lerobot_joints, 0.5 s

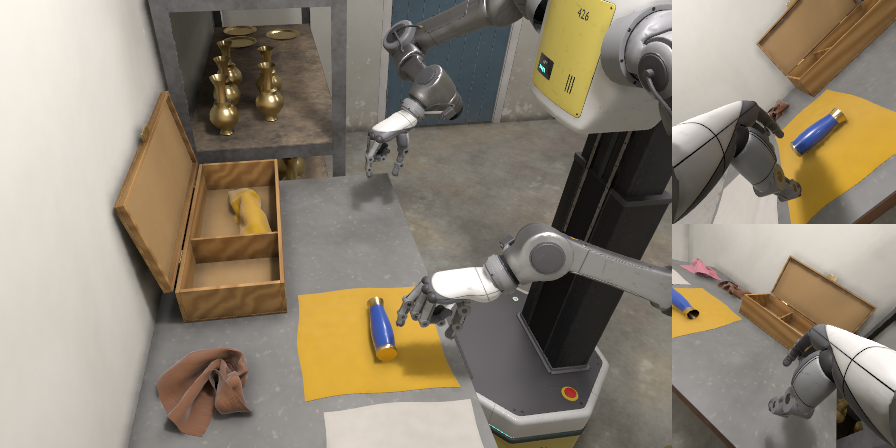R joints 45 47 -85 136 -2 -78 94, 476 -50 130, 14 19 -97, 96 23 18, 35, tips 13 15 134, 16 87 135, 7 47 80, -11 44 71. L joints -16 41 -9 129 11 -52 25, 486 392 86, 30 7 -95, -95 12 -29, 50, tips 11 -6 134, 16 -97 136, 7 -47 80, -11 -43 71. Torso joints 789. Base. Camera 709 925 742, -9 -78 -61, -99 12 0
{"right_j1.pos": 45.0, "right_j2.pos": 47.3, "right_j3.pos": -85.2, "right_j4.pos": 136.4, "right_j5.pos": -1.6, "right_j6.pos": -77.5, "right_j7.pos": 94.5, "right_grip.pos": 34, "right_thumb_x.pos": 12.8, "right_thumb_y.pos": 15.4, "right_thumb_z.pos": 134.3, "right_index_x.pos": 16.1, "right_index_y.pos": 86.8, "right_index_z.pos": 135.2, "right_middle_x.pos": 6.8, "right_middle_y.pos": 46.7, "right_middle_z.pos": 80.3, "right_ring_x.pos": -10.9, "right_ring_y.pos": 43.7, "right_ring_z.pos": 71.4, "left_j1.pos": -15.9, "left_j2.pos": 40.6, "left_j3.pos": -9.2, "left_j4.pos": 129.4, "left_j5.pos": 10.7, "left_j6.pos": -51.9, "left_j7.pos": 24.8, "left_grip.pos": 48, "left_thumb_x.pos": 11.2, "left_thumb_y.pos": -5.6, "left_thumb_z.pos": 134.2, "left_index_x.pos": 16.3, "left_index_y.pos": -96.8, "left_index_z.pos": 135.6, "left_middle_x.pos": 6.6, "left_middle_y.pos": -46.9, "left_middle_z.pos": 80.5, "left_ring_x.pos": -10.6, "left_ring_y.pos": -43.2, "left_ring_z.pos": 71.3, "t1.pos": 788.7, "forward.pos": 0.0, "left.pos": 0.0, "turn_left.pos": 0.0}

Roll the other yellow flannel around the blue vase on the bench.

{"right_j1.pos": 45.7, "right_j2.pos": 27.5, "right_j3.pos": -91.3, "right_j4.pos": 126.0, "right_j5.pos": -12.9, "right_j6.pos": -87.0, "right_j7.pos": 95.0, "right_grip.pos": 44, "right_thumb_x.pos": 11.7, "right_thumb_y.pos": 8.8, "right_thumb_z.pos": 134.2, "right_index_x.pos": 15.9, "right_index_y.pos": 93.1, "right_index_z.pos": 135.2, "right_middle_x.pos": 6.7, "right_middle_y.pos": 46.7, "right_middle_z.pos": 80.2, "right_ring_x.pos": -10.9, "right_ring_y.pos": 43.8, "right_ring_z.pos": 71.7, "left_j1.pos": -25.2, "left_j2.pos": 39.9, "left_j3.pos": -5.4, "left_j4.pos": 127.8, "left_j5.pos": 13.2, "left_j6.pos": -33.5, "left_j7.pos": 21.0, "left_grip.pos": 45, "left_thumb_x.pos": 11.3, "left_thumb_y.pos": -8.3, "left_thumb_z.pos": 134.2, "left_index_x.pos": 16.3, "left_index_y.pos": -93.3, "left_index_z.pos": 135.6, "left_middle_x.pos": 6.6, "left_middle_y.pos": -46.9, "left_middle_z.pos": 79.4, "left_ring_x.pos": -10.6, "left_ring_y.pos": -43.2, "left_ring_z.pos": 71.3, "t1.pos": 789.2, "forward.pos": 0.0, "left.pos": 0.0, "turn_left.pos": 0.0}
